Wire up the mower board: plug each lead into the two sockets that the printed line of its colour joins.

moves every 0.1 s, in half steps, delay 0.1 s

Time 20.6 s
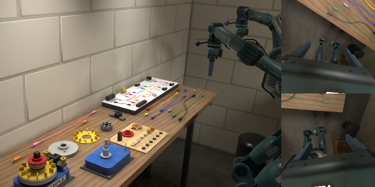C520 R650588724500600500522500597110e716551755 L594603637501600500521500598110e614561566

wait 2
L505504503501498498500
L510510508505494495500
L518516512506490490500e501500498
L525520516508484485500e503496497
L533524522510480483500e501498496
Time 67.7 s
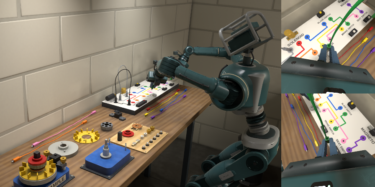C520 R558650757449575458433496574011e662606781 L526650715482573566598510517011e537590604

R438500494479510514500 L476496612524480489500e503526588
R443504497488510509500 L472500611515476494500e514520598
R448510497495510505500 L472504605506474498500e525518607
R460518496498510501500 L478512587502478501500e528520598
R473522493500508500500 L487516568501482502500
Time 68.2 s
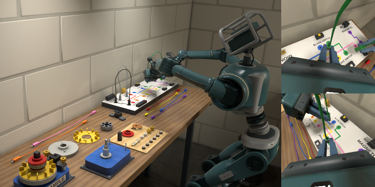C520 R543651755439564453439500579011e652610780 L519650741474565572594499535011e539597629

R485524492 L494520541500488500500
R496522493 L501520520500494500500
R501516496 L502516508
R502508499 L503508503
hold
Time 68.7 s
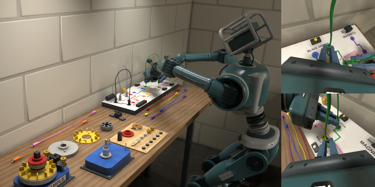C520 R539656754438564455442500581011e648612780 L517655751467564569590499543011e544602641

hold
hold
hold
hold
R502500499
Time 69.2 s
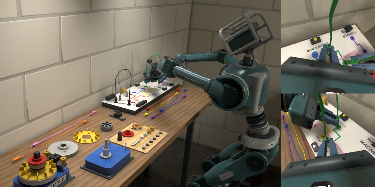C520 R540657754438564455442500581011e648612780 L518655751467564569590500543011e544602641

hold
R502500499
hold
hold
R504506499 L496506499496500499500
R506514498 L494512500493500498500
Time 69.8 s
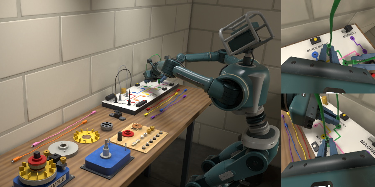C520 R540657754438564455442500581011e649612780 L518655751467564569590500543011e544602641

R504518499 L496514501495500497500
R502518499 L498514501
R500516500 L500514500
R500516500 L500514500
R499516498502502499500 L500516500
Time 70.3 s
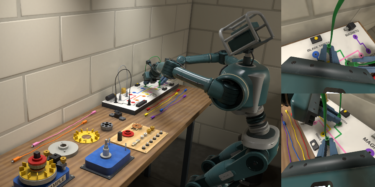C520 R541660753438564455441500581011e649614780 L517658751468567567590500543011e544604643

R500520500501502498500 L500522500498500499500
R500530500502500493500e493496498 L500530500495500497500
R500538500504498491500 L500538500493500496500
R500538500 L500538500
L502532499493500496500
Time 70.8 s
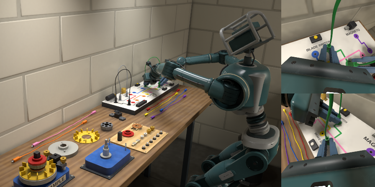C520 R541662753437565457442498582011e649614780 L517660752468567567590500543011e544606644

hold
hold
hold
R500516500499500496500 L500516500495500497500
R500504500498500499500 L500504500498500499500e502492499
R502498499 L500500500498500501500e504486499
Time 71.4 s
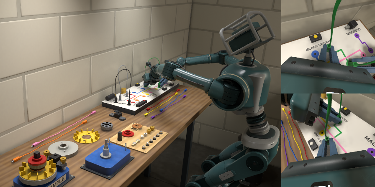C520 R541663753438565456442499581011e649615780 L517661752468567567590499543011e544606643

R502496499 L500496500
L499496498500500500500
R500494500
hold
hold
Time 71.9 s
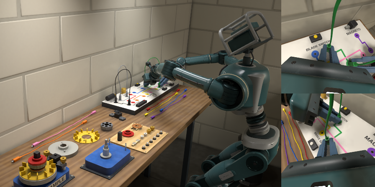C520 R541663753438565456442500581011e649614780 L517661752469567567590499543011e544605643

R502494499499500502515 L500496500501500502515
hold
hold
hold
R500504500
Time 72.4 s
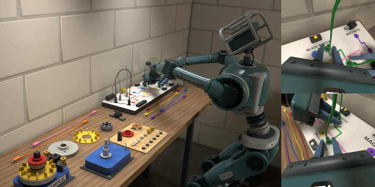C520 R541662753437564456442500581026e649614780 L517660752468567567590500543026e544604643

hold
hold
hold
R512490507502500499500 L508490485
R526478512503498497500 L513478470496502499500
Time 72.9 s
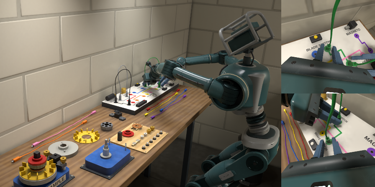C520 R541663753438564456442500581026e649615780 L517660751468567567590500543026e544604643

R530476511512496491500 L513474463485506500500
R526482505520494482503 L513482463473512501503
R525488502523494477500 L513486463468516502500
R523490500523494477500e483454490 L511488462467516501503
R522490498525492477500 L510488458465516501500
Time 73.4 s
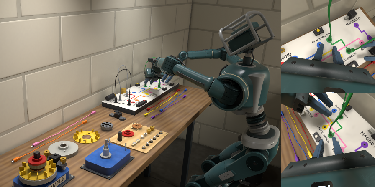C520 R549657755449578464438496579029e652608780 L521655741473579555594509534029e543598638

R522490496525492477500 L508490454465516501500
R525492493525494477500 L509490450467516501500
R527492491523494479504 L510492444467516501503
R528492488523492479500 L507492434467516501500e502476485
R527492486525492477500 L506492428468516502500e501472481
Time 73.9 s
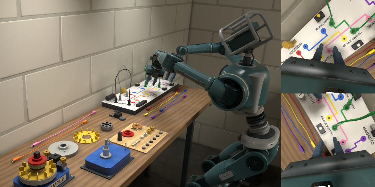C520 R555654754468593481432492573033e647597777 L523652728479592532597517514032e544594637

R528492482525492477500 L505494418468516502500e499474471
R530492480523494477503 L507494411467516501503e495478466
R532494479523494477500 L505494403465516501500e494480462
R533494475525492477500 L503496396465516501500e494478456
R534496472525492479500 L502498390467514501500e495478450
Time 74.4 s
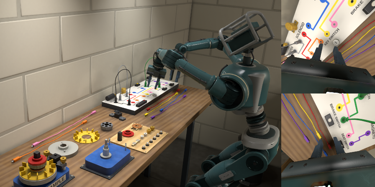C520 R563652749490599501426492567036e640588771 L525650704480598505598520493035e543587629

R534496472525494479500 L502498390467514501500e496478447
R532498473523494477500 L502502390468516502500e499482449
R532500473523494477500 L501504388468516502500e499484449
R532502471523494477500 L502506390467516501500e500488452
R530504471525492477500 L501506394465516501500
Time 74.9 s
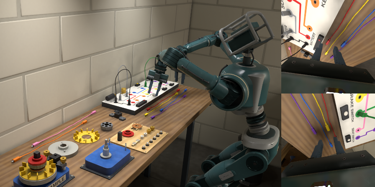C520 R572651741509597524420493560036e632580763 L525651673477595479595517473035e542582614

R526510474525492477500 L500510401466514503500
R525512477523494479500e457486454 L500514407466514503500
R523516477523494479500 L499518418467516501500
R519518478523494479500 L498522430467516501500
R514524484520494480500 L500526444471514501500
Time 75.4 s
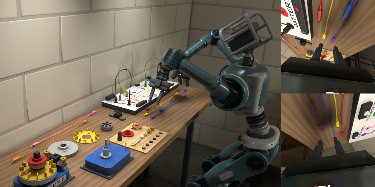C520 R579654734526585546415497553036e620576752 L526655648471584455589507455035e542581604

R510524489514496484500 L502526460478510502500e498502507
R507524494510498491500 L502524475486506502500e498502509
R503522497505498497500 L499522488494504500500
R501516498 L498516494
R499508498 L499508498500500500500
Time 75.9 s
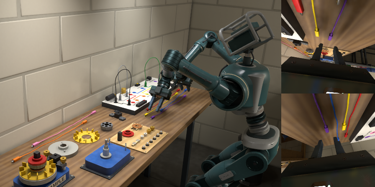C520 R581660732532576556414500551036e611579744 L526661640467577445585500448035e541582605

R500502500
hold
hold
hold
R500508500499502498485 L500508500498498501486
R501516502 L502518499
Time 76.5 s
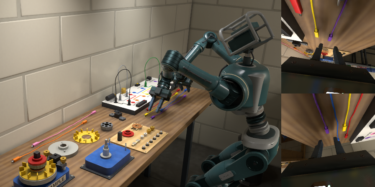C520 R581661732532577555414500551036e611580744 L526662640467577445586500448034e541583605

R499524504500502500500 L502526499500498500500
R499530502 L502530499500498500500
R500530500 L500530500500498500500
R500528500 L500528500
R500522500 L500522500
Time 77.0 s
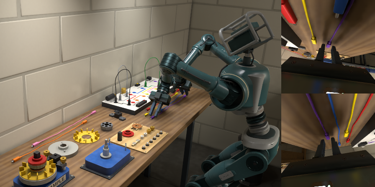C520 R581668732533576555414500552021e609584745 L526669640468576444587500450021e539587608

R500514500 L500516500
R500508500e497498495
L500512500
hold
R498500501500500500479 L500512500501500498479
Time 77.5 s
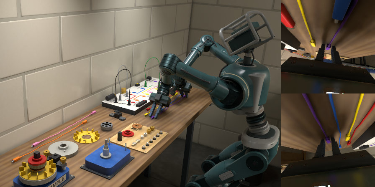C520 R581671732533577555414500552021e607585744 L526671640467576443587500450021e538588609

hold
hold
hold
hold
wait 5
R498480499498500501500 L502492499503500497500
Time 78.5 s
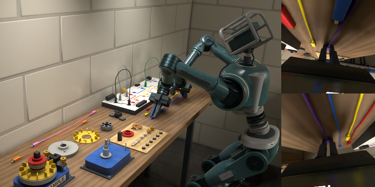C520 R581671733533577555414500552011e607585744 L526671640467576443587500450011e538588609

R499460496497500503500 L504472501508500498500
R501454498487500512500 L505456505518500497500e513470455
R501460502478500518500 L506456509529498494500e514474436
R500466506473502524500 L506464513537496492500e511486427
R498472509473502524500 L504474515538498494500
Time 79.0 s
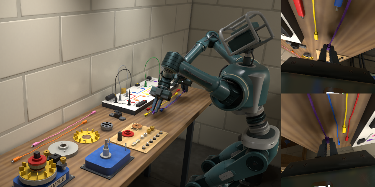C520 R580661733525586545415497552011e615580750 L527662642471585457587506451011e540584600

R499476513473502524500 L506478523538496494500
R498480517473502524500 L510480530538496494500
R499480521473504524500 L512480536538494494500
R500482525473504524500e581514549 L512482544538494494500
R500484531473504524500e585522546 L513484557537492492500
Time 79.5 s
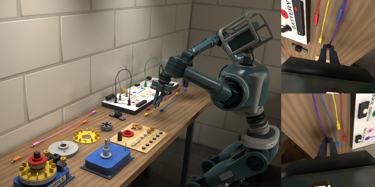C520 R580655737505598521417492556011e635579765 L530656649477597489590517459011e543585584

R500484537471504524500e587532545 L517486564537492492500e500504494
R499484544471504524500 L520486573535492493500
R501484549473506524500 L524486581535490493500
R502488555473506522500 L524490589537490490500
R501488560473506522500 L523490595537490490500e490504532
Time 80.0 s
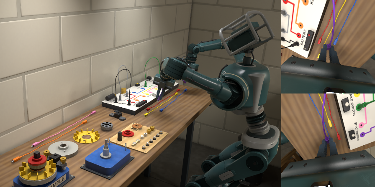C520 R581651749483598496422489562011e658589776 L535652669483596520594522474011e542586584

R498490561473506522500 L528492604537488490500e489502544
R493490558473506522500 L533492609535488491500e490500555
R486492549474506519500 L534492611532488489500e490502563
R480492543476506519500 L538492610530490490500e491504569
R474494534476506517500 L540494609528490490500e495504574
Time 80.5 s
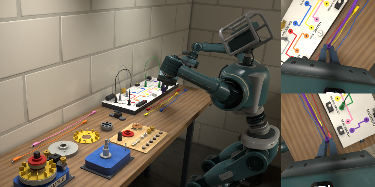C520 R579648763463589473428491568011e674601780 L543649698489587548598518491011e539587597

R470496529477506516500 L541494607528490490500e500506577
R467496525479506516500 L542494609528490488500e502510578
R463496522477506516500 L540494609526488489500e505514581
R460498519477506514500 L537494608526488489500e510518582
R457498518477508514500 L537494608526488489500e514522583
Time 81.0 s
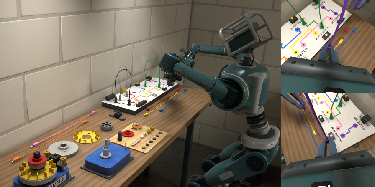C520 R572647770450576459432495573011e673605781 L553648724491575565600509503011e539589618

R451498517480508511500 L533494609520486490500e522524589
R446498521486508508500 L529494610515484494500e531524593
R436502523493508506500 L523496608510482497500e543522598
R426504524499510502500 L516498607504482501500e555518599
R416510525500510500500e417518493 L501506603501482502500e562522593
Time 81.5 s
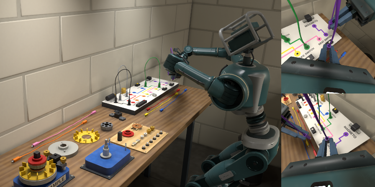C520 R555648776440564452438500579011e662607781 L562646757486565575598499519011e547595643

R412520528500508500500e410536489 L486516595501486502500
R425532530e417538483 L469528570501492502500
R448536529e435536482 L461534539
R468530519e453524486 L466532519
R482524511 L478524510
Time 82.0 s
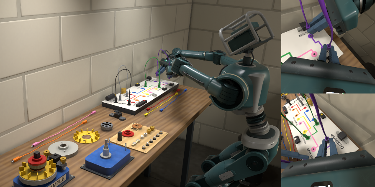C520 R537655784438564455442501581011e640615778 L556652775480564574596500527011e559604661

R489512507 L489514505
R495504503 L494504502
hold
R500502500 L500502500
hold
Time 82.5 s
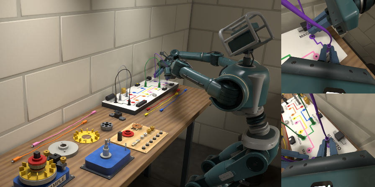C520 R535657785438564455442500581011e636617776 L554655777479564574596500527011e560608662

hold
hold
hold
R502500499
hold
hold
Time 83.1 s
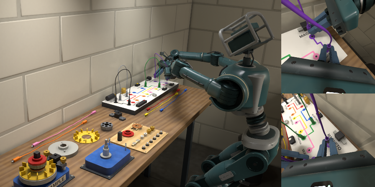C520 R535657785438565455442500581011e636617776 L554655777479564574596500527011e560608663

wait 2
R504506501 L498506501499500498500
R508514500502500501500 L496512501499500496500
R506518500 L497512503499500496500
R502516499 L499510502
R500514500 L500512500
